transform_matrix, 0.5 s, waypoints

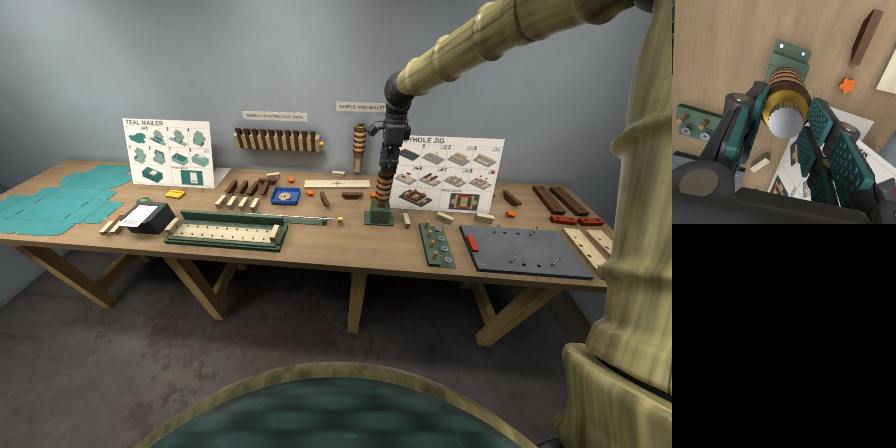R 839 -176 253, -1 0 -100, 100 -6 -1, 39. Base. Camera 132 -1 656, 72 0 -70, 0 -100 0
matrix: 0.061 0.998 -0.006 0.839 0.998 -0.061 -0.003 -0.176 -0.003 -0.006 -1.000 0.253; gripper: 0.039
base: 0.000 0.000 0.000

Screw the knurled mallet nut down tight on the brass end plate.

matrix: -0.867 0.498 -0.005 0.839 0.498 0.867 0.003 -0.176 0.006 0.000 -1.000 0.253
